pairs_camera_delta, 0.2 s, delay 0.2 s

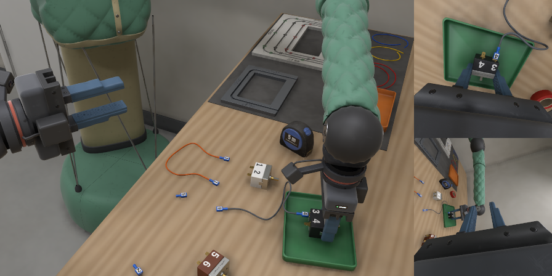R -129 -59 610, 87 -30 39, 2 -77 -64, 30. L 220 157 791, -1 78 63, 16 -62 77, 44. Camera 643, 0 -77 -63

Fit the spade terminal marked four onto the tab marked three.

R: position x=+0 y=+0 z=+0 | L: position x=+1 y=+2 z=+1 rotation rx=-0.4 ry=+0.0 rz=+0.0 grip=+16
